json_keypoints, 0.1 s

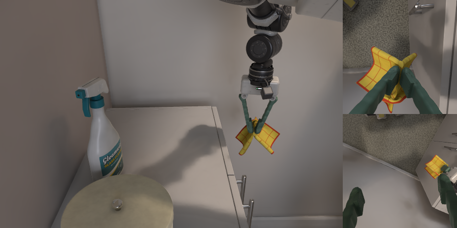R 431 51 1171, 0 0 -100, 0 100 0, 124. L 530 257 841, 0 1 -100, 75 66 0, 2. Camera 40 877 1298, 74 -49 -47, -56 -82 -3
{"right": {"points": [430.6, 51.0, 1291.0, 430.7, -21.2, 1171.0, 430.6, 122.8, 1170.9]}, "left": {"points": [529.8, 256.4, 960.8, 537.8, 264.6, 840.9, 521.3, 250.1, 840.8]}}

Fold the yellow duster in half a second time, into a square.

{"right": {"points": [430.4, 51.3, 1292.2, 430.6, -20.7, 1172.2, 430.6, 123.3, 1172.2]}, "left": {"points": [548.0, 282.9, 947.8, 557.6, 291.7, 827.9, 538.6, 275.0, 827.8]}}
